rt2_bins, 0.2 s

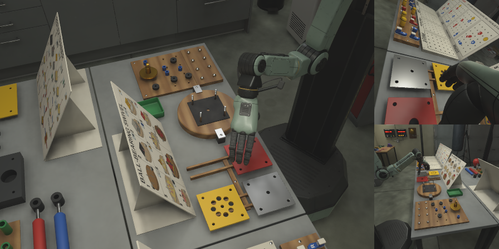R 572 3 97, -3 4 -100, 89 45 -1, 115, tips 20 -24 142, 27 136 142, 5 136 144, -16 137 139. Base. Camera 1275 382 1071, -49 -45 -75, -67 75 -2

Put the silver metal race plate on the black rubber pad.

0 137 154 128 127 127 157 0 128 128 128 128 128 128 128 128 128 128 128 128 128 128 128
